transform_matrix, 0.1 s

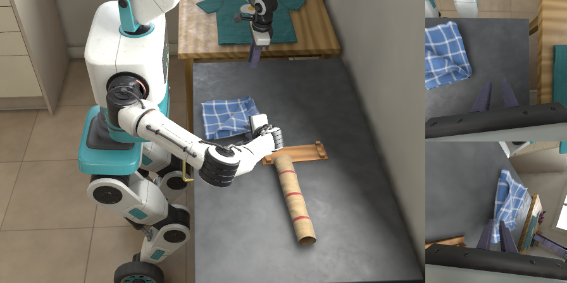R 405 -18 790, -19 77 -61, -15 60 79, 18. L 436 259 874, -12 11 -99, -11 99 13, 26. Base. Camera 276 -1199 1962, 0 70 -72, 100 -2 -1
right matrix: -0.971 -0.147 -0.187 0.405 -0.238 0.596 0.767 -0.018 -0.001 0.789 -0.614 0.790; gripper: 0.018
left matrix: -0.987 -0.111 -0.119 0.436 -0.125 0.986 0.112 0.259 0.105 0.126 -0.986 0.874; gripper: 0.026
base: 0.000 0.000 0.000

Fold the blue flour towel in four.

right matrix: -0.972 -0.146 -0.185 0.403 -0.236 0.597 0.767 -0.010 -0.002 0.789 -0.615 0.791
left matrix: -0.987 -0.111 -0.120 0.435 -0.125 0.986 0.112 0.259 0.105 0.125 -0.986 0.874
